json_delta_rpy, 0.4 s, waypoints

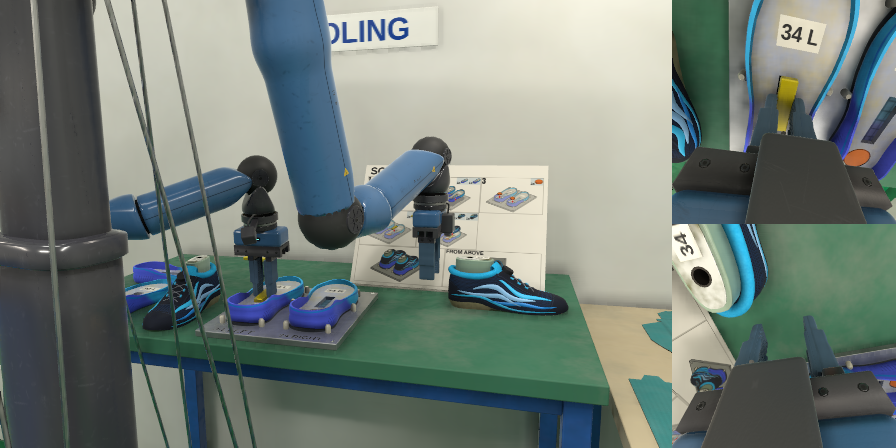R 481 -281 927, 0 0 -100, -99 -15 0, 43. L 312 -4 899, 7 2 -100, 20 -98 0, 17. Base. Camera -559 -637 1205, 87 47 -17, 47 -88 -2

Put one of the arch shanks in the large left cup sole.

{"right": {"position": {"x": 0.2, "y": 0.3, "z": 0.1}}, "left": {"position": {"x": -2.1, "y": -0.2, "z": -3.9}, "rotation": {"roll": -0.8, "pitch": 2.4, "yaw": 0.5}, "grip": 0.12}, "base": {"forward": 0.3, "left": -0.2, "turn_left": 0.0}}
